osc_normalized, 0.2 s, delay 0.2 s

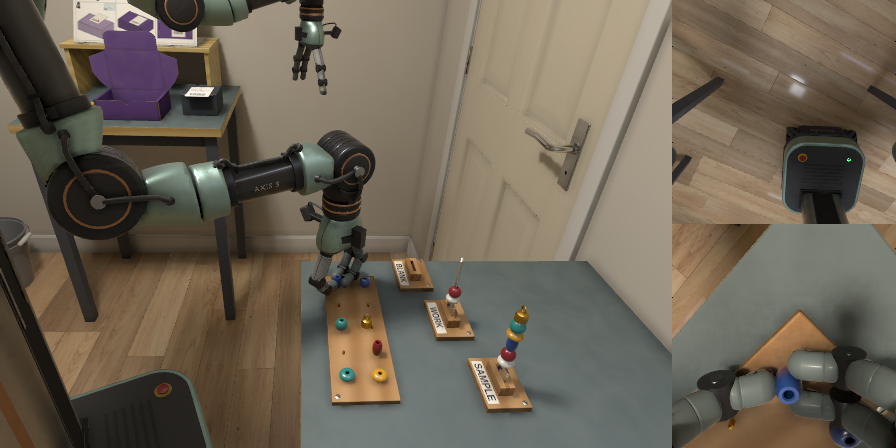R 451 -319 11, 0 0 -100, 92 40 0, 5, tips 0 -12 130, 12 10 131, -12 10 131. L 657 237 208, 0 0 -100, 0 -100 0, 126, tips 0 75 145, 12 -74 147, -12 -74 147. Base. Camera 154 -836 502, 42 74 -52, 88 -46 4

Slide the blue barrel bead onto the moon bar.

[0.000, 0.000, 0.000, 0.000, 0.000, 0.000, 0.98, 0.000, 0.027, -0.011, 0.000, 0.013, -0.009, 0.000, 0.012, -0.010, 0.000, 0.000, 0.000, 0.000, 0.000, 0.000, -1.00, 0.000, 0.000, 0.000, 0.000, 0.000, 0.000, 0.000, 0.000, 0.000, 0.000, 0.000, 0.000]
